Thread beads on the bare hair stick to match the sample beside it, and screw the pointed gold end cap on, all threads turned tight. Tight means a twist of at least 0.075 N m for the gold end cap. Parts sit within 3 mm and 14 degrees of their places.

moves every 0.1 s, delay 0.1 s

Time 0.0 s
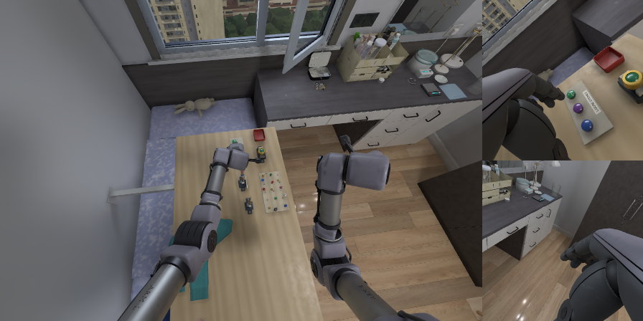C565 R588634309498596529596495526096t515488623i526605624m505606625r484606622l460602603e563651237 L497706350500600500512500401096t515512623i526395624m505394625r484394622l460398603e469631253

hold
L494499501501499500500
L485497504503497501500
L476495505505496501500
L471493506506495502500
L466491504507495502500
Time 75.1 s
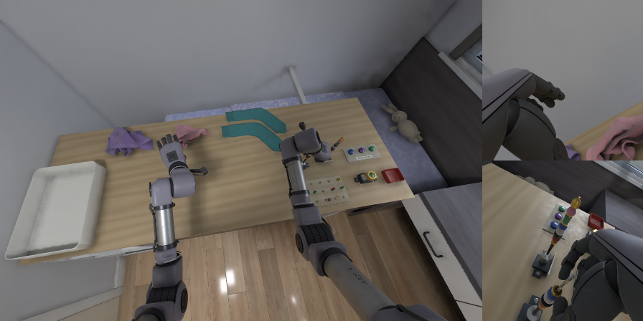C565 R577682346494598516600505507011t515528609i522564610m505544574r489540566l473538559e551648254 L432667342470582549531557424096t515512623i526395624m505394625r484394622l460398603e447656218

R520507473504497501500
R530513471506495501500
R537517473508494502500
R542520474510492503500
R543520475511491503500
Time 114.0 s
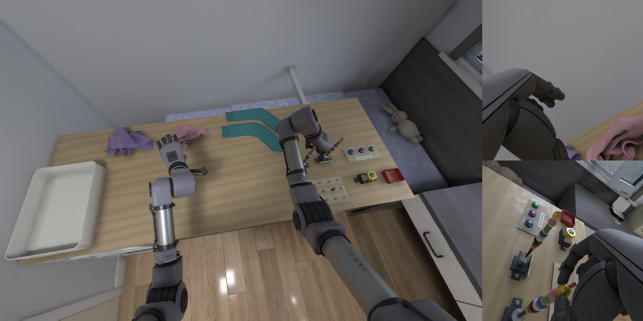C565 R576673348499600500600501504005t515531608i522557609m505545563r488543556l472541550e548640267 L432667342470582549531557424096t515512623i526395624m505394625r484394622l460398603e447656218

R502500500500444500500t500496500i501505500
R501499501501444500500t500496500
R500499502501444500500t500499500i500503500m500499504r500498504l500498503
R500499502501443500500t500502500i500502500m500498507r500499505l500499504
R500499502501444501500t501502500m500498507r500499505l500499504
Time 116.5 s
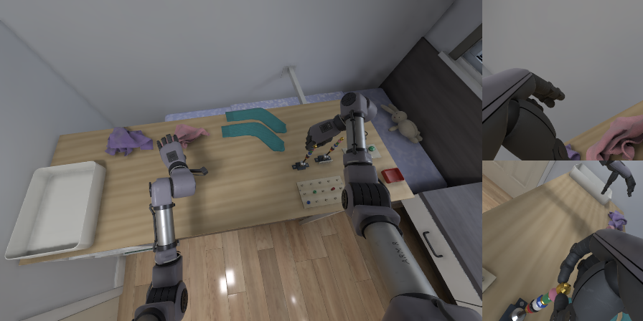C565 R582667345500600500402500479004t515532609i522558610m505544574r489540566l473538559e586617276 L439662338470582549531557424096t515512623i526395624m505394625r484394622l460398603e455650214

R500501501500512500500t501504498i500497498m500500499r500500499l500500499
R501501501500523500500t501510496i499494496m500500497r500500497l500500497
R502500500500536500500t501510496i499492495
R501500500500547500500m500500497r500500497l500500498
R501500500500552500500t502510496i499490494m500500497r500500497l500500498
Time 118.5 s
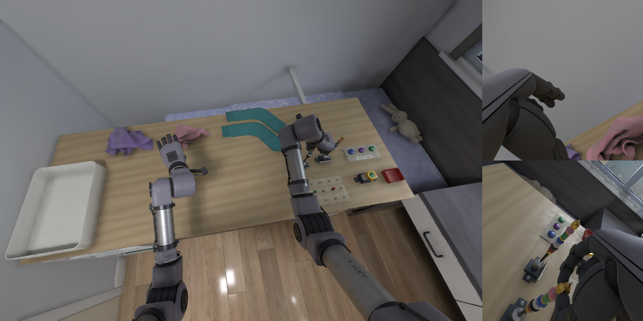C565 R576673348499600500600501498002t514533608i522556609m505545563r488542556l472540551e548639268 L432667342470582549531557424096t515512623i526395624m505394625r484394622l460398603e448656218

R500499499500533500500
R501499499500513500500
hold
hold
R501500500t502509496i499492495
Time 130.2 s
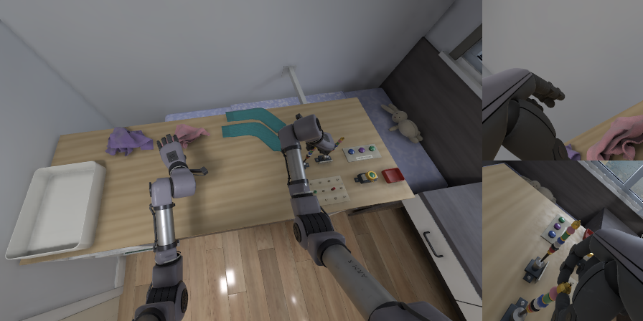C565 R576673348499600500600501498002t514534608i522556609m505545563r488543556l472540551e548639268 L432667342470582549531557424096t515512623i526395624m505394625r484394622l460398603e448656218

R500499499500533499500
hold
Rt503510495i499491495
Rt503511495i499490494
Rt502509496i499492496
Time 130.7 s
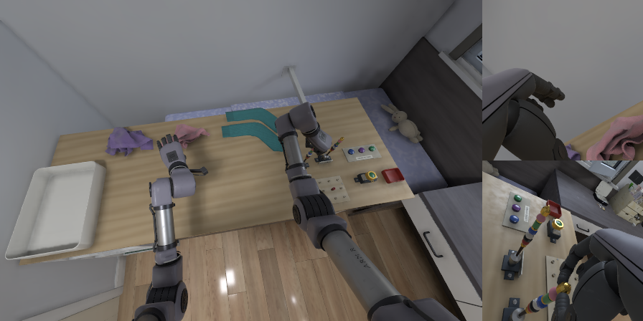C565 R576673348501600500595499469002t515534608i522556610m505545563r488543556l472540551e547633274 L432667342470582549531557424096t515512623i526395624m505394625r484394622l460398603e447656218

Rt501503499i500497499
R501500499500499501500t500499500i500501500
R501500499500497501500
R501500499500491500500t500500499i500501499
R501501500500473500500t500500499
R501501501500455501500t500498500i500503500
R501501500500445500500t501496500i501506500m500499503r500499503l500499502
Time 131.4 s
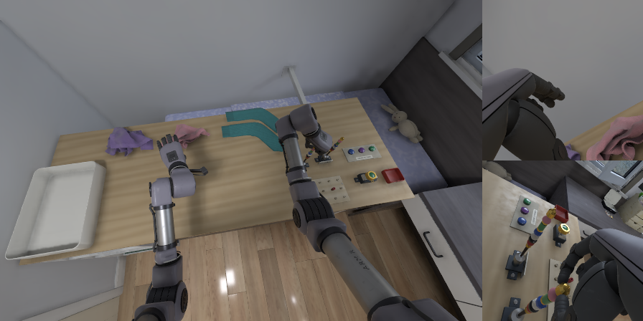C565 R576673348500600499600500494006t514531608i522558609m505545563r488543556l472540551e548639267 L432667342470582549531557424096t515512623i526395624m505394625r484394622l460398603e447656218

R501500501501444500500t501496500m500499507r500499505l501498505
R501500501501444500500t501499500i500503500m500498507r500499505l501497506
R501499502501443500500t500501500m500500506r500499506l500498505
R500499502501443500500t500502500m500500504r500499505l500500504
R499499502501443501500m500501503r500499504
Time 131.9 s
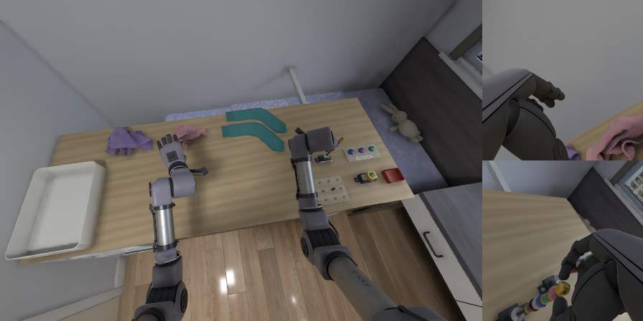C565 R577673348500600499559501581010t515528608i522564609m505543571r489541563l473537557e560650250 L432667342470582549531557424096t515512623i526395624m505394625r484394622l460398603e447656218

R499499502501443501500
R499499502501442501500m500500501
R499499501501443501500m500500501
R498500501500444501500
R498500501500444501500
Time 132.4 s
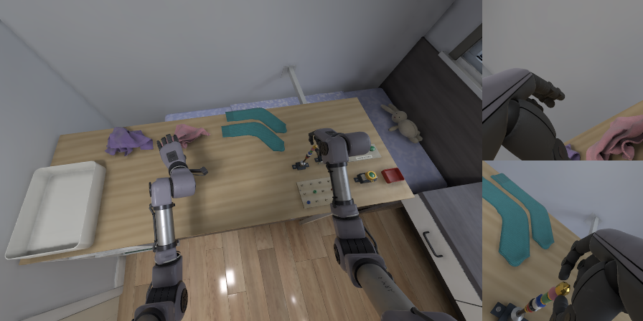C565 R576673349501600500464501593009t515529608i522564609m505543574r489540566l473538559e584645251 L432667342470582549531557424096t515512623i526395624m505394625r484394622l460398603e447656218

R498498501500444502500
R499498501500443502500
R499499500500444502500
R498499500500444501500
R497499500500447501500
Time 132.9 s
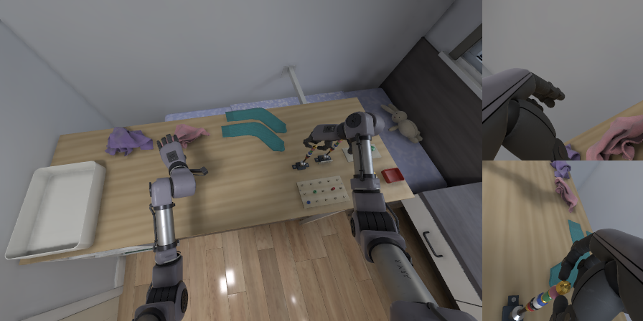C565 R583668345501600500402500520009t515529608i522564609m505544574r489540566l473538559e592624268 L439662338470582549531557424096t515512623i526395624m505394625r484394622l460398603e455650214

R497498500500465501500
hold
hold
hold
Rt500501500i500499500
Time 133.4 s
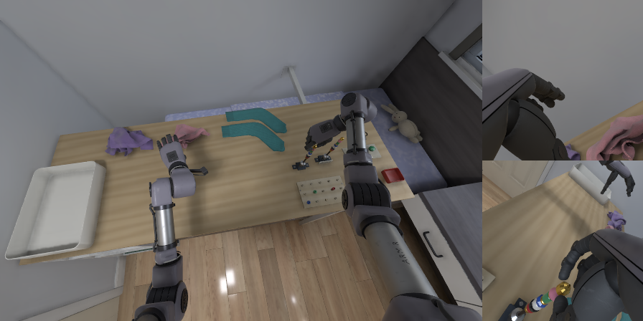C565 R575673349500600500402500479009t515529608i522564609m505544574r489540566l473538559e579623280 L432667342470582549531557424096t515512623i526395624m505394625r484394622l460398603e447656218

Rt500504500i499495500
R500500499
Rt500504500i499495500
Rt500498500i499495500
R499500500500502500500i499495500
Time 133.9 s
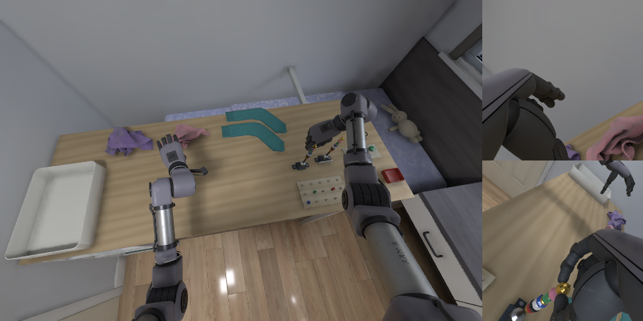C565 R575673349500600500402500480004t515532609i522558610m505544574r489540566l473538559e579623280 L432667342470582549531557424096t515512623i526395624m505394625r484394622l460398603e447656218

R500500500500511500500t501503498i500497498m500500499
R501500501500523500500t502509496i500496496m500500497r500500497l500500497
R502501501500537500500
R502500501500547500500t501505498i500497498m500500497r500500497
R501500500500552500500m500500497r500500497l500500498
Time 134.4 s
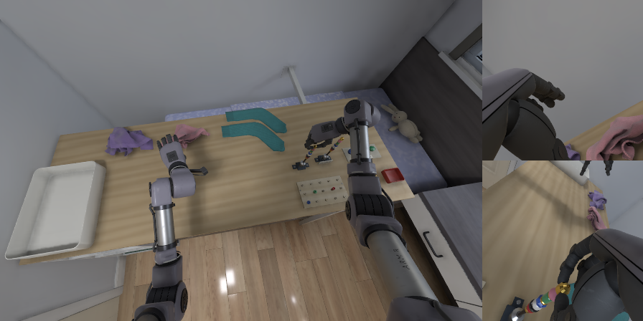C565 R575673349500600500402500518003t516533608i522557609m505544572r489540563l473538557e586633267 L432667342470582549531557424096t515512623i526395624m505394625r484394622l460398603e447656218

R501500500500554501500t501505498i500495497m500500497l500500498
R501500500500554501500t501506498i500493497m500500497r500500497l500500498
R501500500500554500500t501508497i499492496m500500497r500501497l500501498
R501499500500553500500t501509497m500500497l500501498
R501499500501554500500t502510496i499491495m500500497r500501498l500501498
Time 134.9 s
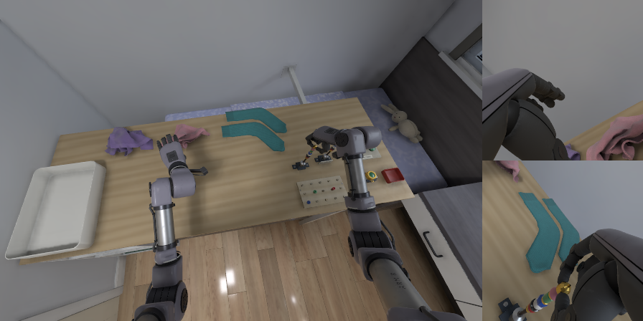C565 R576673349500600499459501591002t515533608i522557609m505544567r488541558l473539554e582646249 L432667342470582549531557424096t515512623i526395624m505394625r484394622l460398603e447656218

R501500499500553500500m500500497r500501498l500501498
R501500499500555499500t503511495i499489494m500501498
R502500499499554499500m500501498r500501499l500501499
R501500499499554499500
R501500499499553499500
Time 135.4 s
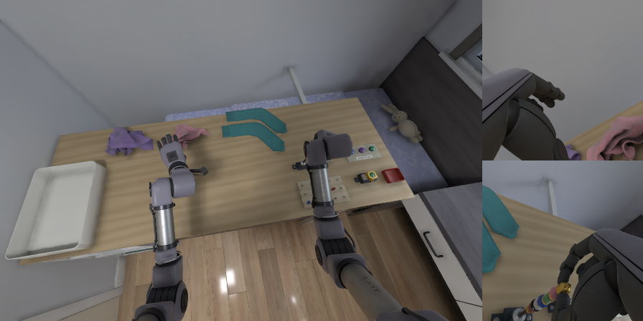C565 R576673348499600500551500586002t515534608i522557609m505545563r488542556l472540551e559649251 L432667342470582549531557424096t515512623i526395624m505394625r484394622l460398603e448656218

R501499498499554499500
R500499498500554499500
R500500499500554499500
R500500499500554500500
R500499499499550500500
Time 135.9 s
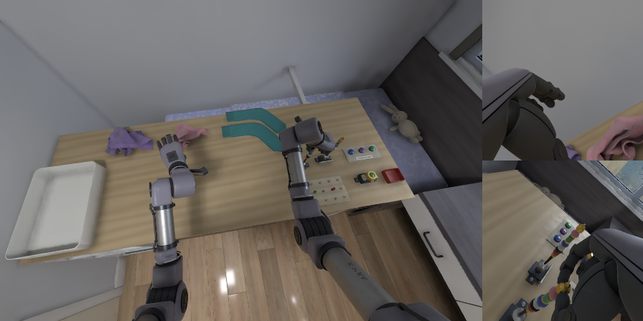C565 R576673348500600500600500507002t515534608i522556609m505545562r488543556l472540551e548639267 L432667342470582549531557424096t515512623i526395624m505394625r484394622l460398603e448656218

R500499498499533500500
hold
R501500499500502500500
hold
hold
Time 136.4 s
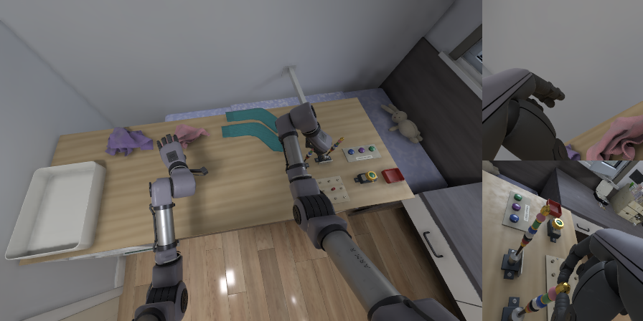C565 R576673348500600500595500469002t515533608i522556609m505545562r488543556l472540551e548633275 L432667342470582549531557424096t515512623i526395624m505394625r484394622l460398603e447656218

Rt501509496i499492495
Rt501503499i500497499
R501500499500496500500t500499500i500501500
R501500499500490500500
R501501500501473501500i500501500
R501501501501456501500t500500499i500501500
R501501500500446500500t500498500i500503500
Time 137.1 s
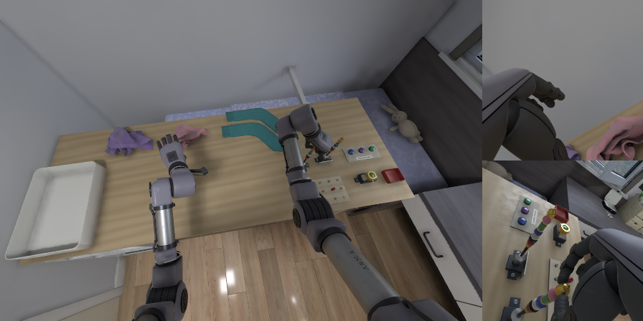C565 R576673348499600500600501494005t515531608i522558610m505545562r488543556l472540551e548640267 L432667342470582549531557424096t515512623i526395624m505394625r484394622l460398603e447656218

R501500500500444499500t500496500i500505500
R501500501501443500500
R501500502501443501500t500499500i500503500m500499505r500498504l500498504
R501499502501442500500t501501500m500499506r500497506l500499504
R500498502501443500500m500501507r500498507l500499505
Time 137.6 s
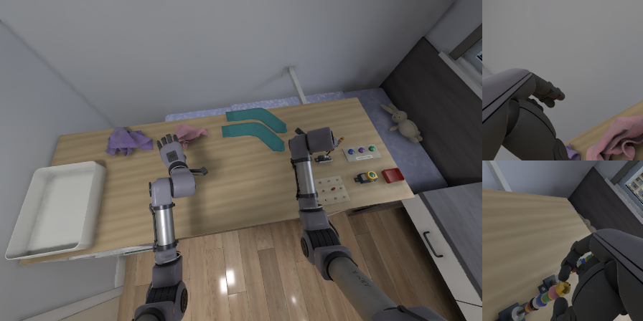C565 R577673348500600499559501581011t515528608i522563610m505544565r488541558l473539553e561650250 L432667342470582549531557424096t515512623i526395624m505394625r484394622l460398603e447656218

R499499502501444501500m500500506r500500506l500499504
R498499502501443501500m500499505r500500504l500499504
R498499502501444502500m500499504
R498499501500443502500
R499499501500444501500
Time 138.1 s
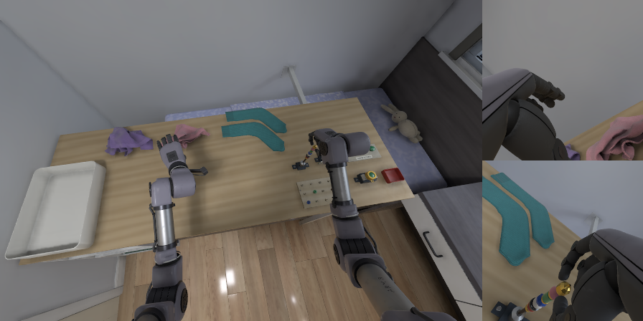C565 R576673349501600499464501593010t515529608i522564610m505543574r489540566l473538559e584645251 L432667342470582549531557424096t515512623i526395624m505394625r484394622l460398603e447656218

R499498501501443501500
R498499501500443502500
R498499500500443502500
R497498500500444501500
R497498500500447501500
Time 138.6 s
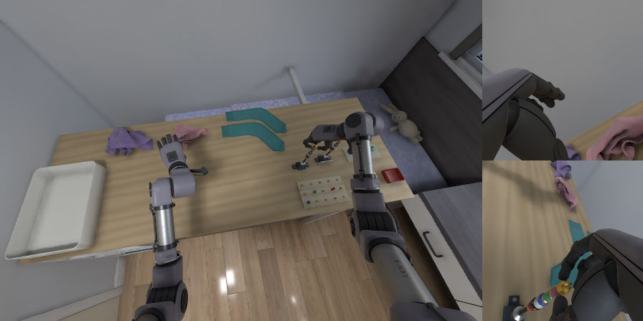C565 R576673349501600500402501520010t515529608i522564610m505543574r489540566l473538559e584630272 L432667342470582549531557424096t515512623i526395624m505394625r484394622l460398603e447656218

R497498500500465501500
hold
R500501498499497500500
hold
R500499501500500500500
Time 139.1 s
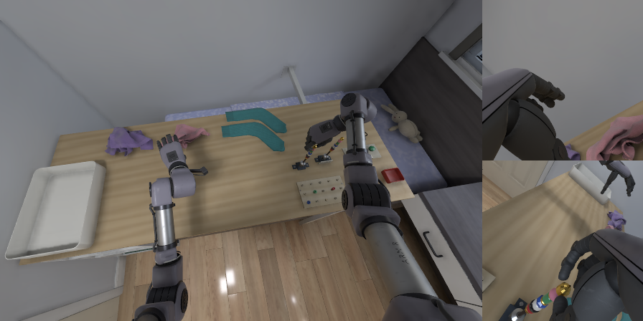C565 R575673349499600500402499479010t515529608i522564610m505543574r489540566l473538559e579622281 L432668342470582549531557424096t515512623i526395624m505394625r484394622l460398603e447656218

hold
hold
Rt500502500i500498500
Rt500505500i500495500
hold
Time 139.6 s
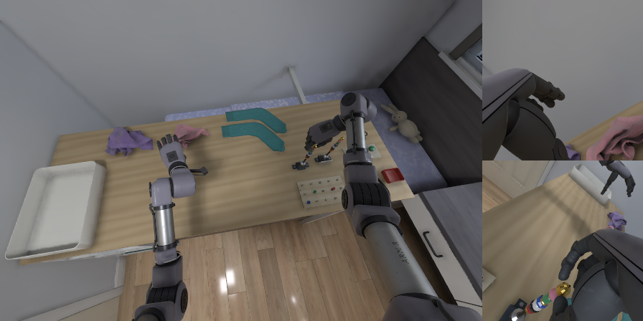C565 R575673349500600500402500479008t516530608i522563610m505543574r489540566l473538559e579623280 L432667342470582549531557424096t515512623i526395624m505394625r484394622l460398603e447656218

Rt500499500i500495500
Ri499495500
R500500500500502500500t500499500i500499500
R501500500500512499500t501504498i500497497m500500499r500500499l500500499
R501500500500524500500t501507497i500495496m500500497r500500497l500500497
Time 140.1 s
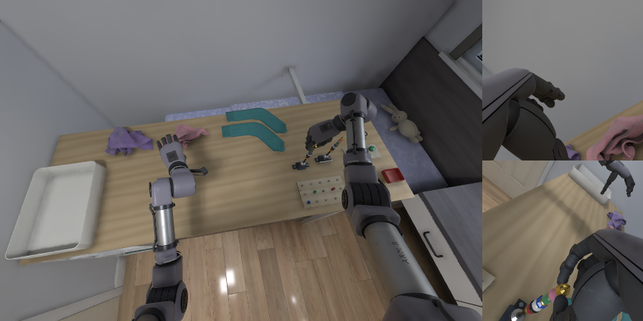C565 R575673349500600500402500482005t515530608i522557610m505543574r489540566l473538559e580624279 L432667342470582549531557424096t515512623i526395624m505394625r484394622l460398603e447656218

R501501500500537500500i500495497
R502500501500547500500i500495497m500500497r500500497l500500498
R502500501500553500500t501506498i499494497m500500497r500500497l500500498
R502500500501554501500t501507498i499493496m500500497l500500498
R502500500501553501500t501508497i499492495m500500497r500500497l500500498
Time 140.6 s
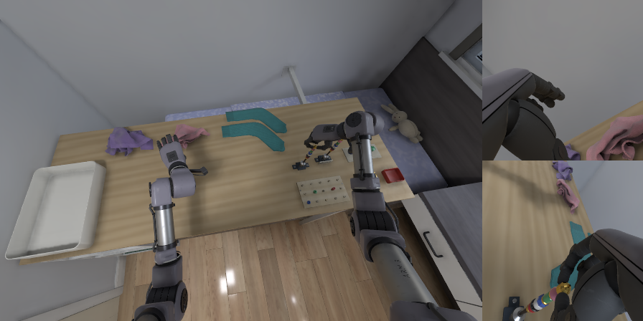C565 R576673349501600499416501554002t515533607i522557609m505544570r489540561l473538555e588639258 L432667342470582549531557424096t515512623i526395624m505394625r484394622l460398603e447656218

R502500500500553500500t502509497i499490495m500500497l500501498
R502500500500554500500m500500497r500501497l500501498
R502499500500555500500m500500497l500501498
R502500499500554500500m500500497l500501498
R502500499500554499500m500501498r500501499
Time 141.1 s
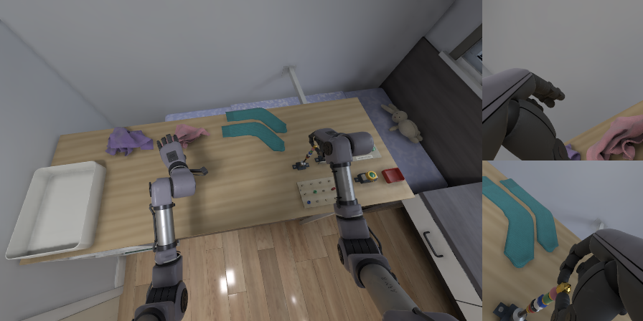C565 R576673349499600499496500600002t515534608i522557609m505544565r488541557l472539552e573649247 L432667342470582549531557424096t515512623i526395624m505394625r484394622l460398603e448656218

R502500499500553499500
R502500498500554499500
R502500498499554499500t502509496i499491494m500501499r500501499
R501500498499553499500
R501500498499554499500
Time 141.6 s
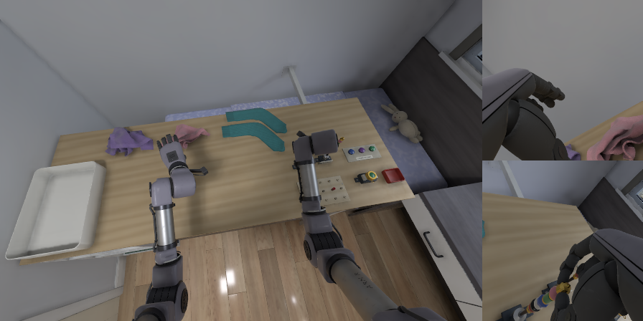C565 R576673348498600500580501560002t515533608i522556609m505545563r488542556l472540551e553647256 L432667342470582549531557424096t515512623i526395624m505394625r484394622l460398603e448656218

R501500498500553499500
R500499498500553499500
R500499498500549499500
R500499498499532499500
R501499499500513500500
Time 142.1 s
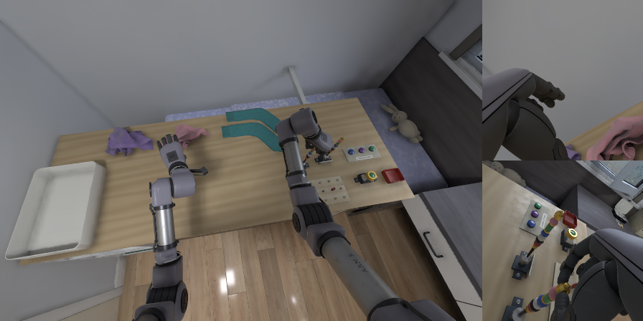C565 R576673348500600500597500474003t515533608i522557609m505545562r488543556l472540551e547634274 L432667342470582549531557424096t515512623i526395624m505394625r484394622l460398603e448656218

hold
hold
Rt501507497i499493496
Rt500502499i500497499
R501499499500497501500t500499500i500501500
R501499499500491501500
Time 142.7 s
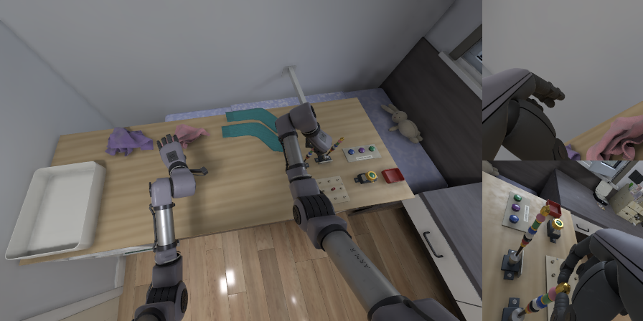C565 R576673348500600500595500469004t515532608i522557610m505545562r488543556l472540551e548633274 L432667342470582549531557424096t515512623i526395624m505394625r484394622l460398603e447656218

R501500500500473501500
R501500501501455500500t500500499i500501500
R502500500501445500500t500498500i500503500
R502500500501443500500t500496500i500504500
R501500502501442500500t500497500
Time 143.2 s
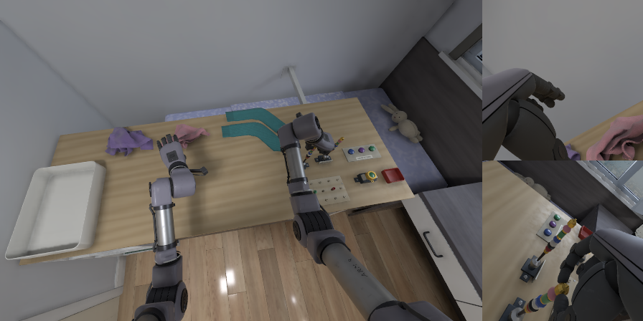C565 R576673348500600499595501532008t516530608i522560610m505545562r488543556l472540551e551645259 L432667342470582549531557424096t515512623i526395624m505394625r484394622l460398603e447656218

R500500502501442500500t500499500i500503500m500499504r500499504l500499503
R500499502501443500500t500501500m500498507r500498506l500499504
R500499502501443501500m500498507r500498508l500499505
R500499502501442501500m500499507l500499505
R499499502501443501500m500500505r500500504
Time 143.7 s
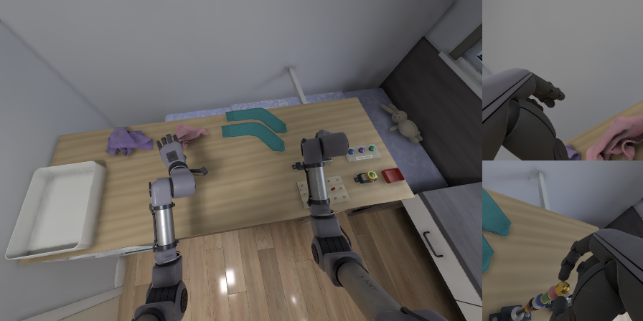C565 R577673348500600499524501597010t516529608i522563610m505543570r489540563l473539556e571650248 L432667342470582549531557424096t515512623i526395624m505394625r484394622l460398603e447656218

R498498502501443501500r500500502l500499503
R498498501501444502500
R498499501500443502500
R498498501500442501500m500500501
R498498501501443502500
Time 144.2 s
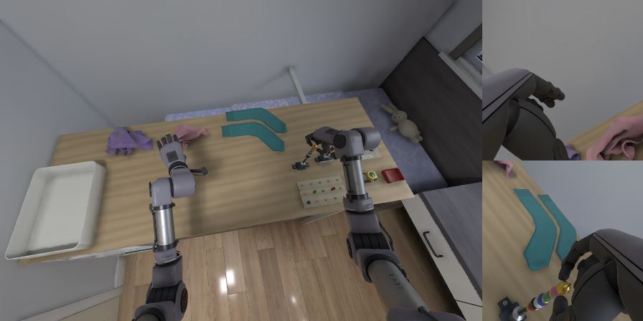C565 R576673349501600499430502571010t516529608i522563610m505543574r489540566l473537560e588639257 L432668342470582549531557424096t515512623i526395624m505394625r484394622l460398603e447656218

R498498501501444502500
R498498500500444501500
R497498500500446501500
R497498500500466501500
hold
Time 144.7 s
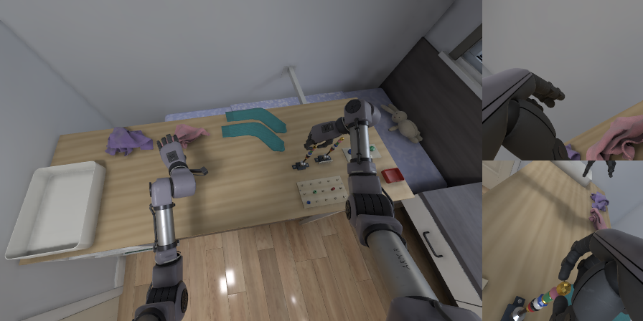C565 R575673349500600500401500484010t516529608i522563610m505543574r489540566l473537560e580623279 L432667342470582549531557424096t515512623i526395624m505394625r484394622l460398603e447656218

hold
hold
hold
R500500500500499500500
R500500500t500503501i500497500
